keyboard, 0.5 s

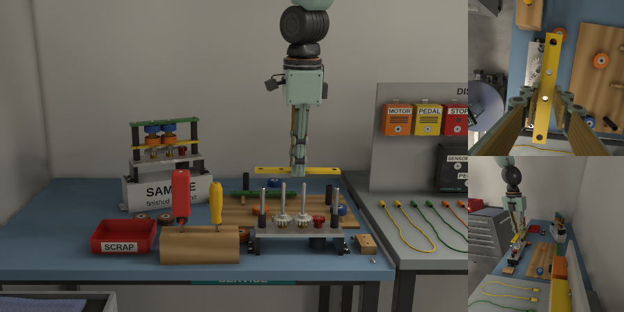R 158 373 1168, -1 100 2, 0 -2 100, 27. Camera 563, 0 29 96, 100 0 0

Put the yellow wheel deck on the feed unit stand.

> d4 f11 s16 x9
